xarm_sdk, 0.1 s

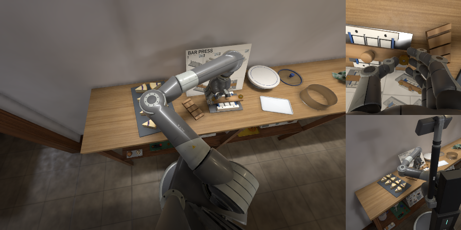R 546 97 87, 1 0 -100, -51 86 -1, 24, tips 0 -23 176, 30 17 177, 0 25 178, -30 17 177. Base. Camera 1 179 755, 44 16 -88, 34 -94 0
arm.set_servo_cartesian([545.9, 97.1, 87.4, -179.6, 0.2, -149.0])
arm.set_gripper_position(135)
arm.move_thumb(0.0, -23.0, 175.7)
arm.move_index(30.3, 17.2, 176.8)
arm.move_middle(0.0, 24.5, 178.4)
arm.move_ring(-30.3, 17.5, 177.0)
base.move(0.0, 0.0, 0.0)

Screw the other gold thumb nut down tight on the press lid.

arm.set_servo_cartesian([546.0, 97.5, 86.1, -179.6, -0.3, -165.0])
arm.set_gripper_position(53)
arm.move_thumb(0.0, -19.0, 174.7)
arm.move_index(30.3, 17.5, 177.0)
arm.move_middle(0.0, 17.6, 176.4)
arm.move_ring(-30.3, 18.3, 176.8)
